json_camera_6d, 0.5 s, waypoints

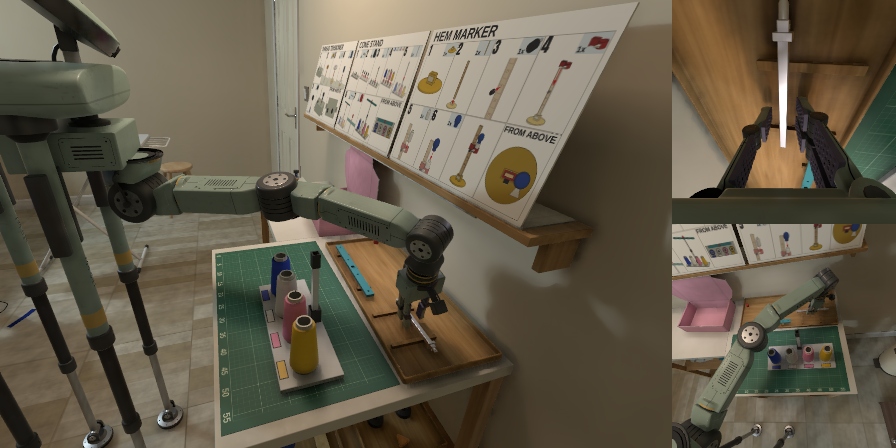R 178 211 768, 3 75 66, -95 23 -22, 30. Base. Camera 549, 4 -90 -43
{"arm": {"position": [0.178, 0.211, 0.768], "rotation": [0.317, 0.623, -0.715, -0.948, 0.231, -0.219], "gripper": 0.030}, "base": [0.000, 0.000, 0.000]}

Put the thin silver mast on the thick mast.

{"arm": {"position": [0.179, 0.213, 0.769], "rotation": [0.317, 0.621, -0.717, -0.948, 0.232, -0.218], "gripper": 0.000}, "base": [0.000, -0.001, 0.000]}
